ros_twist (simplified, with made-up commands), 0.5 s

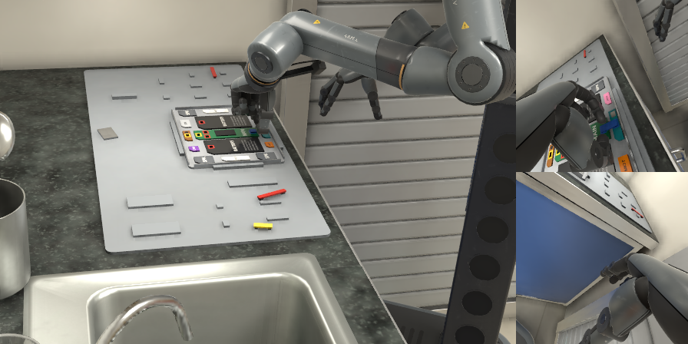R 231 -140 767, 0 0 -100, 98 17 0, 96, tips 17 -13 122, 29 106 123, 6 107 125, -18 107 121. L 346 181 844, -1 -1 -100, -66 75 0, 8, tips 17 -28 108, 25 -60 109, 6 -45 64, -14 -42 57. Camera -101 1579 1546, 26 -84 -48, -94 -32 5

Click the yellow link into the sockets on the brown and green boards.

right_twist: {linear: {x: 0.000, y: 0.000, z: 0.000}, angular: {x: 0.00, y: 0.00, z: 0.00}}
right_gripper: {position: 0.096}
right_thumb: {thumb_x: 0.000, thumb_y: 0.000, thumb_z: 0.000}
right_index: {index_x: 0.000, index_y: 0.000, index_z: 0.000}
right_middle: {middle_x: 0.000, middle_y: 0.000, middle_z: 0.000}
right_ring: {ring_x: 0.000, ring_y: 0.000, ring_z: 0.000}
left_twist: {linear: {x: -0.079, y: 0.213, z: 0.034}, angular: {x: 0.01, y: -0.01, z: -0.15}}
left_gripper: {position: 0.011}
left_thumb: {thumb_x: 0.002, thumb_y: -0.002, thumb_z: -0.001}
left_index: {index_x: 0.000, index_y: -0.004, index_z: 0.000}
left_middle: {middle_x: 0.000, middle_y: 0.002, middle_z: 0.014}
left_ring: {ring_x: 0.000, ring_y: 0.003, ring_z: 0.011}
